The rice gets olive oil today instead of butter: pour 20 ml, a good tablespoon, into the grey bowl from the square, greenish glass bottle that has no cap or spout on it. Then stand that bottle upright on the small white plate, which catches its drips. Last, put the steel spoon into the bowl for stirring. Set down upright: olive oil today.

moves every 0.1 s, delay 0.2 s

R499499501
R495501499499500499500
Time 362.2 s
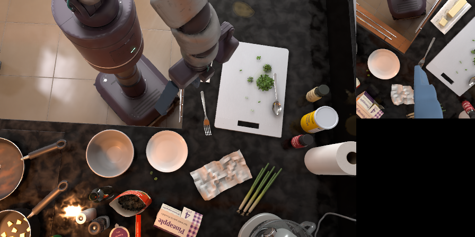C579 R512701314499600500574500568116e472594346

R489505494498500498500
R481510487496501496500
R475515480493501495495
R467520477492501494500
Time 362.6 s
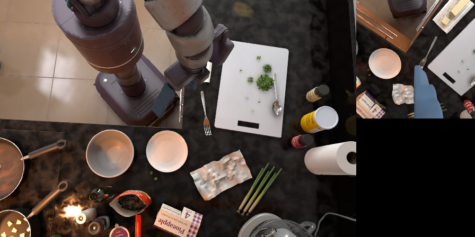C579 R509703312501600499574500567116e470594346

R461523472490502493496
R458525470489502492500
R457526470488501492500
R456527469488502492500
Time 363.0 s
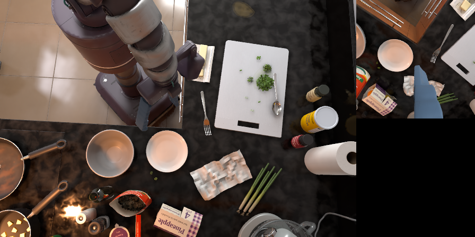C579 R495713300511598486575501566109e456596344

R456526469488502492496
R456526468488502491500
R456526469489502491500
R455526469489502492500
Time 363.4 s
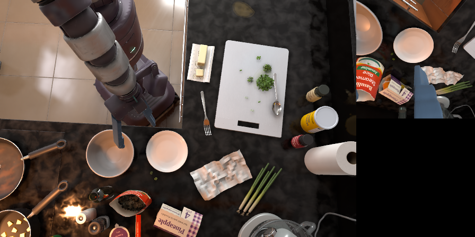C579 R477726286523593471576501565105e439604339

R455526470488502492495
R455526469488503492500
R454527470488503492500
R455526470488503492500e432553487
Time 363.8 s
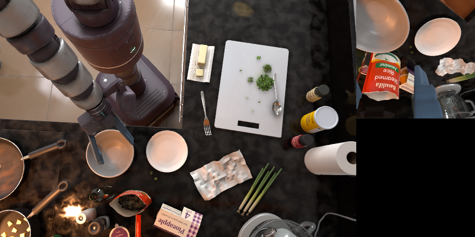C579 R459738272535583457578500563100e416617329

R457525472488502492497e430558495
R460523475490502493500e435557503
R466519478491503494500
R474514484493503496500
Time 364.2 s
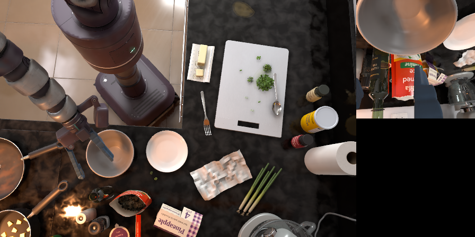C579 R441750259544570444579499562097e386640323

R482510490495502498500
R488505494
R494501498499501500500e498502497
Re501499496
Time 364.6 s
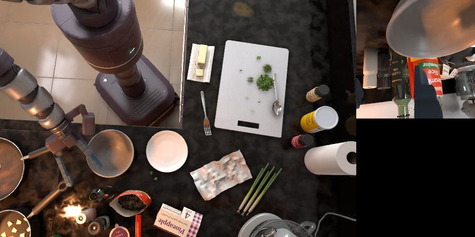C579 R431756252547562437580500560097e368661329

R499500501
hold
hold
hold
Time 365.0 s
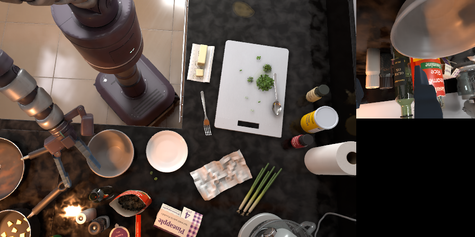C579 R431756251547561436580500559097e367662329

R500498503
hold
R501498502
hold
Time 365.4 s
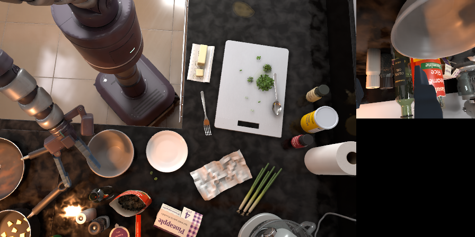C579 R430756252547561436581500559097e367662329

hold
R505500494500500500495
R510502485500500500488
R516504475
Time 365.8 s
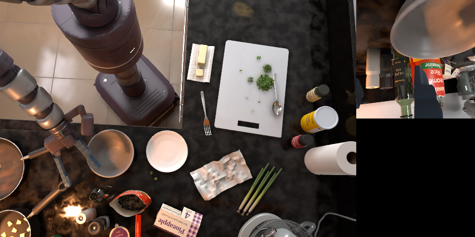C579 R431756251547561436581500559096e368661329

R519505468500500501496
R518505467499501501500
R517503469
R512499473
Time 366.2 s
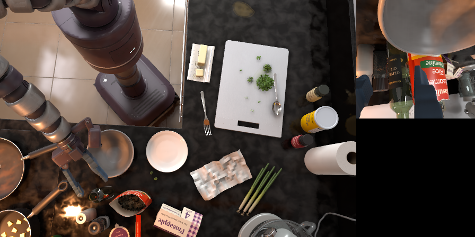C579 R438759240548562438580499561081e376661318

R509498480499501501493
R503498487
R497497493
R496497497
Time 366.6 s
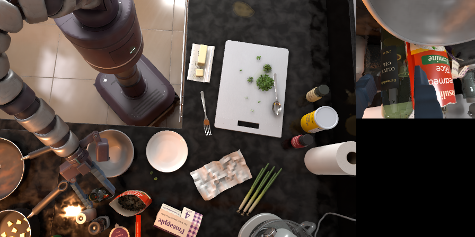C579 R444761230548562438580499560074e387661306

R498497500499501500500
hold
R500498501500501500486
hold
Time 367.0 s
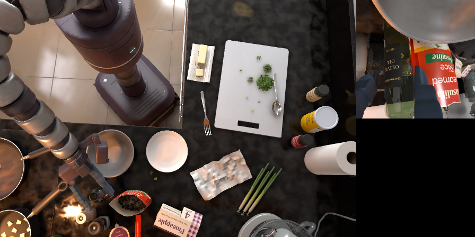C579 R443760229547562437580500560074e388660304

hold
hold
R500498501499500500476
hold
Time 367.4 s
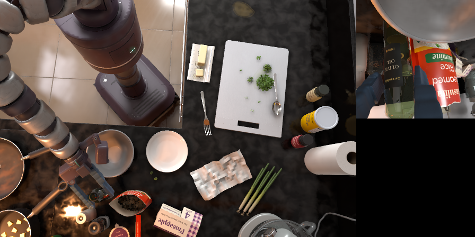C579 R443760229547562437581500559060e388661305

hold
hold
R500497502
R500489502
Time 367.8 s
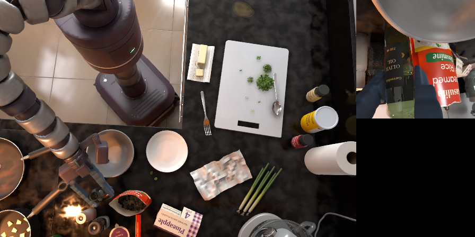C579 R443760229547561436581500559047e388661305

R500478501
R499465501
R499455501
R500452502
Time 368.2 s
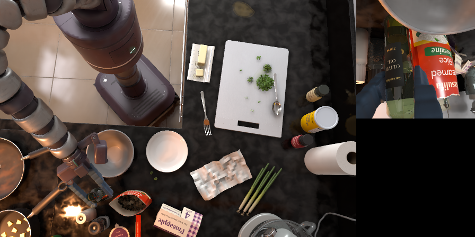C579 R443755229546562436581500559047e388658306

R501454501
R502464502
R501477502
R500487501
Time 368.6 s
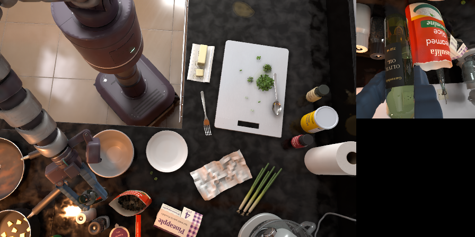C579 R442736229546562436581500559047e392640310

hold
R501497502
hold
hold
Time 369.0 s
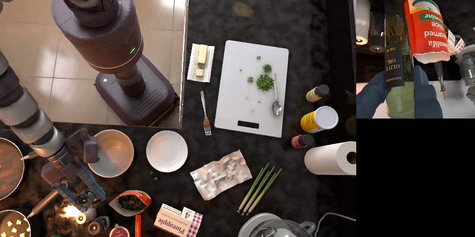C579 R442732228547561436581500559047e394635311

hold
hold
R501497502
hold
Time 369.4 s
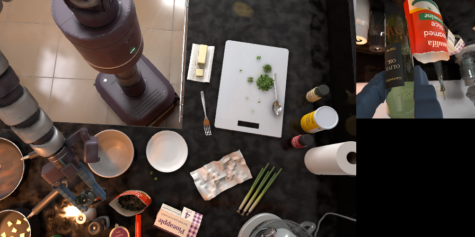C579 R442732229547561436581500559047e394635311

R500497502
hold
hold
hold
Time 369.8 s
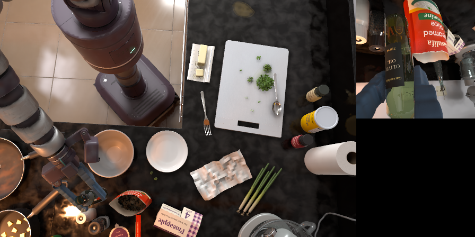C579 R443732229547561436581500559047e394634311

hold
hold
hold
R499496503498498503500e497500503
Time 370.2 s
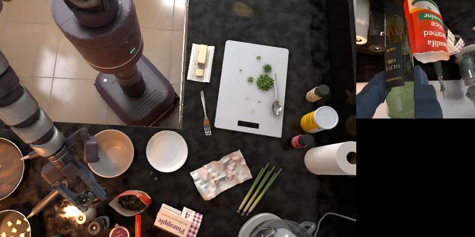C579 R443732229547561436581500559047e394634311

R497493505496496506500e496498505
R495491507495494509500e496495508
R493492509494492511500e496494508
R492492510492490513500
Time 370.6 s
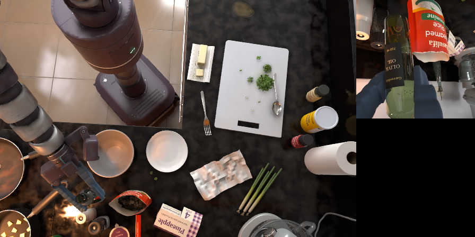C579 R442731229546562436578507562047e393634313

R491493511491489514500
R489496512490488515500
R488501513490488515500
R489504514491488515500e488506510
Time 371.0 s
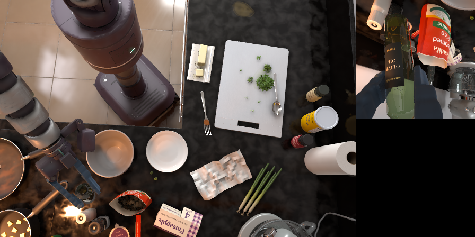C579 R438729233543562435565529571047e389633318

R491506515491489515500e500497502
R491508515491489516500e509492495
R490509514491488516500
R491509513491488515500
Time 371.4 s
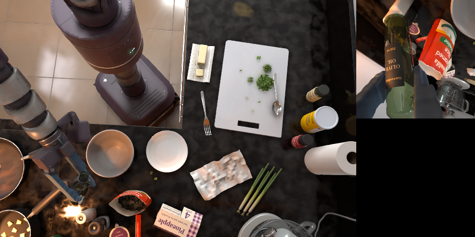C579 R433731238540561432543553573047e384635323

R491509512491489515500
R492510510491489515500
R493510508491489515500
R493511508490489516500e516510489
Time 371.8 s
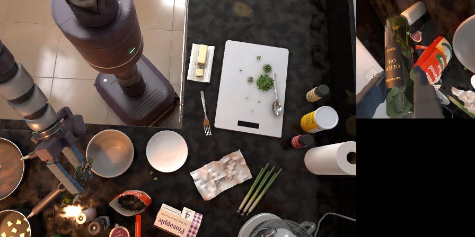C579 R429736243539560430516570569047e390633319

R495512508491489515500
R497513507492489515500
R498513504491490515500
R500513502490490515500
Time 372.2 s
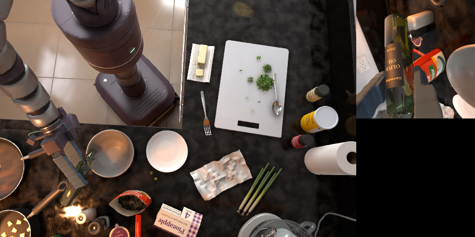C579 R426742246538558428488580559047e398636315

R502512501490489515500
R504511499491489515500e519521489
R505510497490490516500e519521490
R506509496490490515500
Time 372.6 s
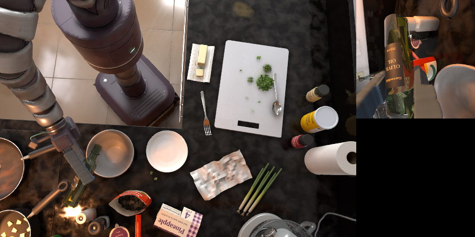C579 R426748246538556426461582542046e407645309

R508507495491490515500
R508503496491490514500
R507497497492491512500
R505495498493494509500
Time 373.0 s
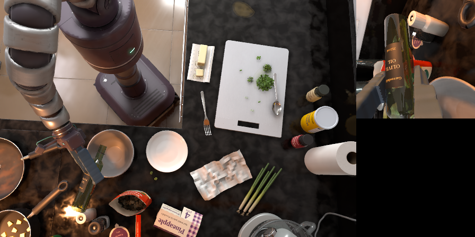C579 R429753243538554424438575522047e417654305

R504495499495496506500
R502496500497498503500
hold
R500497501499499500500
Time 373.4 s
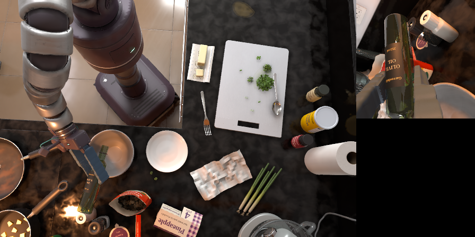C579 R431752242538552424427568510047e424657305

Re497499500
hold
hold
hold
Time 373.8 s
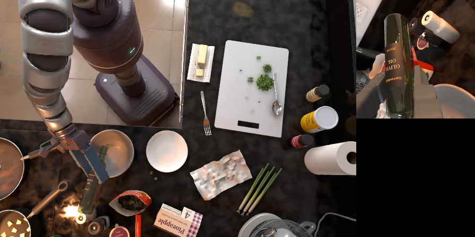C579 R431752242539551423427568509047e424657305

hold
hold
hold
hold
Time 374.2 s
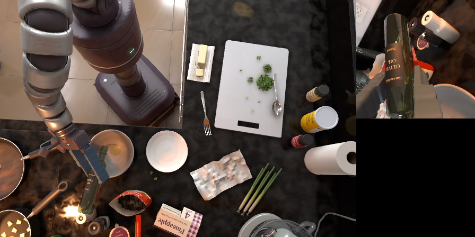C579 R431752242539551423427568509047e423657305

hold
hold
hold
hold
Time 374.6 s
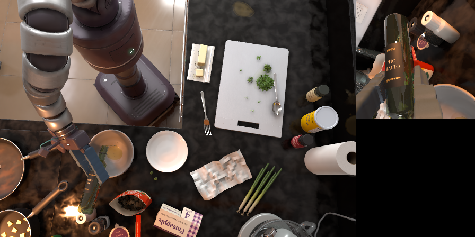C579 R431752242539551423427568509047e423657305

hold
hold
hold
hold
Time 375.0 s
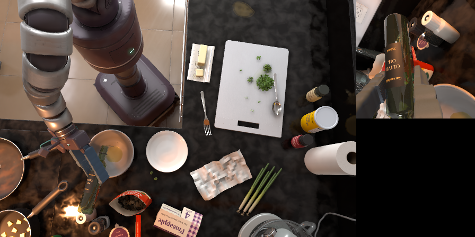C579 R431752242539551423427568509047e423657305

hold
hold
hold
R499499503504502497500
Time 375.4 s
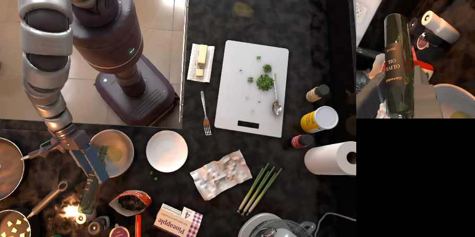C579 R431752242539551423427568509046e423657305

R498500505508503494500
R496496506512505492500e484477503
R496492507514506491500
R499486509516506490500
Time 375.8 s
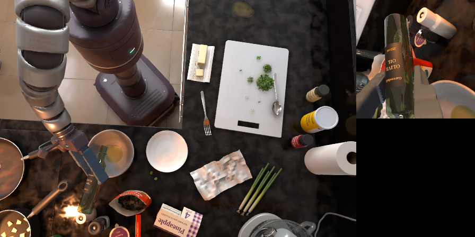C579 R430753243540556427431571517046e422655305

R501483510516506489500
R505479510515506489500
R511479512515506489500
R517482513515506489500
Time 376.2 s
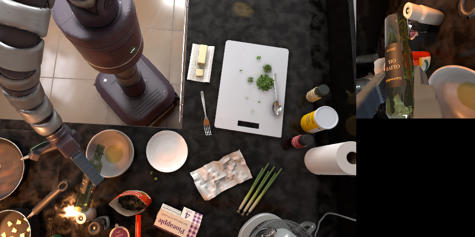C579 R430747246542567439446573541047e415641307

R523481513515506489500
R527482515515505489500
R533483517515506488500
R537485518516506488500
